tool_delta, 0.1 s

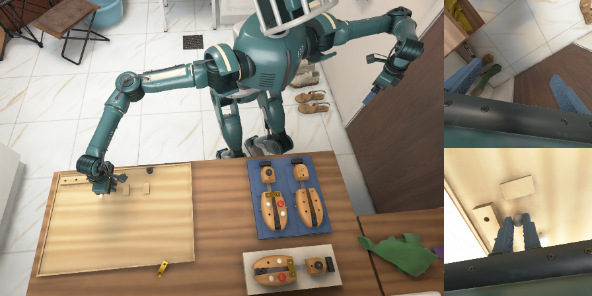R -410 960 329, 0 100 0, 6 0 -100, 16. L 607 775 659, -1 100 1, 67 0 75, 110. Base. Camera 1756, 1 89 46, 100 -2 0

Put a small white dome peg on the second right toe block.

R500500477500500500485 B500500500
